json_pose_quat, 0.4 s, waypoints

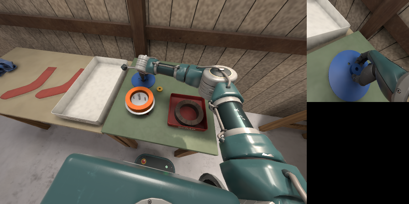R 614 188 861, 1 1 -100, 96 26 1, 32, tips 16 24 124, 24 71 125, 5 70 124, -10 40 62, -21 39 56. Base. Camera 121 13 1384, 51 11 -85, 20 -98 0
{"arm": {"position": [0.614, 0.188, 0.861], "rotation": [0.001, 0.607, 0.795, 0.004], "gripper": 0.032, "thumb": [0.016, 0.024, 0.124], "index": [0.024, 0.071, 0.125], "middle": [0.005, 0.070, 0.124], "ring": [-0.010, 0.040, 0.062], "little": [-0.021, 0.039, 0.056]}, "base": [0.000, 0.000, 0.000]}

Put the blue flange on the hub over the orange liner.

{"arm": {"position": [0.614, 0.188, 0.875], "gripper": 0.017, "thumb": [0.017, 0.049, 0.116], "index": [0.022, 0.056, 0.121], "middle": [0.005, 0.058, 0.121], "ring": [-0.010, 0.040, 0.058], "little": [-0.021, 0.040, 0.053]}}
